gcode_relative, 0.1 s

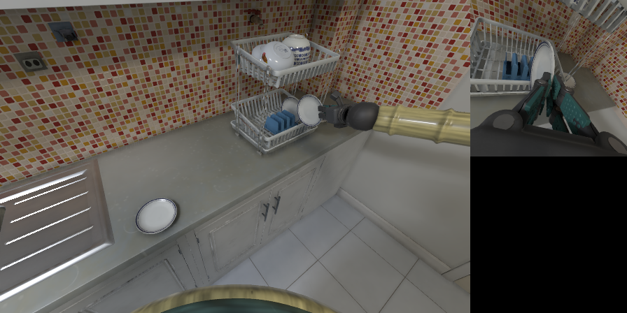R 843 -378 1100, 90 7 -43, 15 -98 16, 5. Base. Camera 134 -3 1495, 74 -1 -67, -2 -100 0

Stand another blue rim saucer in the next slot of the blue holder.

G91 G1 X3.2 Y-3.9 Z0.5 A-0.5 B0.0 C0.8 S0.3
